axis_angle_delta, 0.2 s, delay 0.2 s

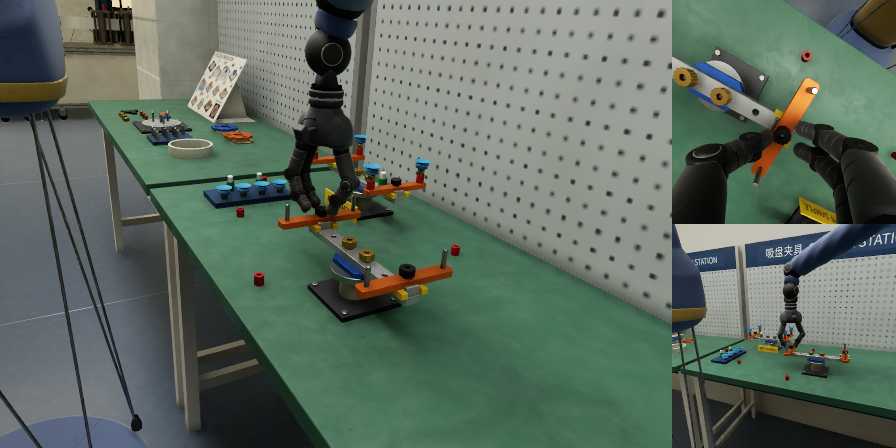R 562 -278 132, 1 0 -100, -47 88 -1, 27, tips 0 -25 176, 15 24 177, -15 24 178. Base. Camera 152 -1046 446, 46 80 -38, 88 -48 6

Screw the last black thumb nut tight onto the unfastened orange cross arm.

position: 0.1 0.1 -0.2; rotation: -0.01 0.00 1.00 37.5; gripper: 0.9; thumb: 0.0 0.0 0.1; index: 0.0 -0.1 0.1; middle: 0.0 -0.1 0.1
